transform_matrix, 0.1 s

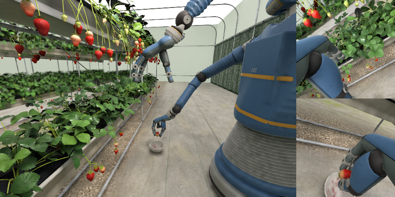R 736 -288 212, 9 13 -99, 93 -36 3, 24, tips 27 49 198, 42 100 200, 11 99 199, -18 68 92. L 721 181 798, 0 0 -100, -100 0 0, 154, tips 26 17 196, 37 -167 198, 7 -168 200, -22 -169 194. Camera 616 931 866, 17 -96 -23, -98 -18 1
right matrix: 0.355 0.931 0.085 0.736 0.922 -0.363 0.131 -0.288 0.153 0.032 -0.988 0.212; gripper: 0.024; thumb: 0.027 0.049 0.198; index: 0.042 0.100 0.200; middle: 0.011 0.099 0.199; ring: -0.018 0.068 0.092
left matrix: -0.001 -1.000 0.000 0.721 -1.000 0.001 0.003 0.181 -0.003 0.000 -1.000 0.798; gripper: 0.154; thumb: 0.026 0.017 0.196; index: 0.037 -0.167 0.198; middle: 0.007 -0.168 0.200; ring: -0.022 -0.169 0.194

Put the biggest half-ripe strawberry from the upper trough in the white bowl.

right matrix: 0.312 0.944 0.104 0.732 0.948 -0.317 0.034 -0.306 0.065 0.089 -0.994 0.177; gripper: 0.009; thumb: 0.027 0.054 0.197; index: 0.041 0.096 0.199; middle: 0.011 0.098 0.198
left matrix: -0.001 -1.000 -0.001 0.721 -1.000 0.001 0.000 0.181 0.000 0.001 -1.000 0.798
